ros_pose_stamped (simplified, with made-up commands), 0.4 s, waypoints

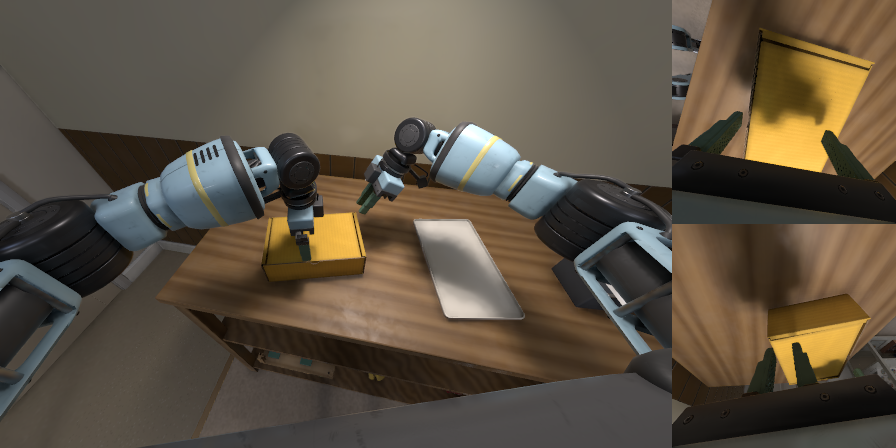R 624 -135 124, 2 47 -88, -100 0 -2, 24. L 543 19 118, 10 -1 -100, 99 -2 10, 110. Base. Head -7 46. Camera 182 -10 520, 69 -8 -72, -12 -99 0
right_pose: {position: {x: 0.6242, y: -0.1347, z: 0.1245}, orientation: {x: -0.688, y: 0.685, z: 0.162, w: 0.177}}
right_gripper: {position: 0.0238}
left_pose: {position: {x: 0.5434, y: 0.0194, z: 0.1176}, orientation: {x: 0.715, y: 0.698, z: 0.033, w: 0.037}}
left_gripper: {position: 0.1100}
base: {forward: 0.0000, left: 0.0000, turn_left: 0.000}
head: {pan: -0.119, tilt: 0.800}

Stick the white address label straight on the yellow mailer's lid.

right_pose: {position: {x: 0.6241, y: -0.1345, z: 0.1471}, orientation: {x: -0.685, y: 0.688, z: 0.166, w: 0.173}}
left_pose: {position: {x: 0.5432, y: 0.0195, z: 0.1420}, orientation: {x: 0.716, y: 0.697, z: 0.029, w: 0.030}}
base: {forward: -0.0001, left: 0.0003, turn_left: 0.000}
